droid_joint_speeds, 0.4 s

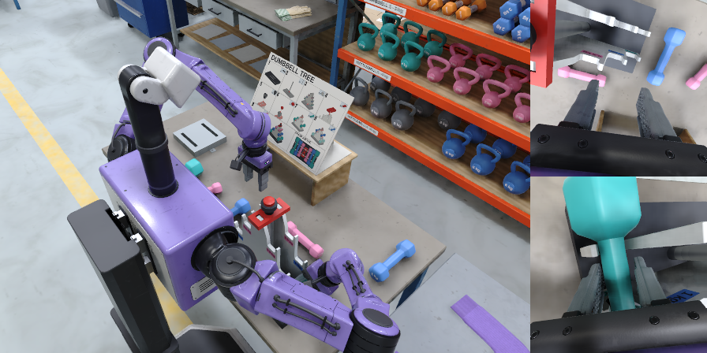R joints 103 74 42 122 -49 -63 40, 304 -218 79, -31 47 -82, 0 87 50, 41. L joints 134 27 66 122 -32 -84 111, 346 39 311, 0 0 -100, -10 99 0, 50. Torso joints 819. Base. Camera -186 -661 1181, 45 56 -70, 77 -64 -1

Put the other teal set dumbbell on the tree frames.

[0.06, 0.05, 0.00, 0.00, 0.05, -0.10, 0.02, 0.57, -0.02, 0.15, -0.04, 0.10, -0.08, 0.04, -0.07, 0.46, 0.000, 0.000, 0.000, 0.000]
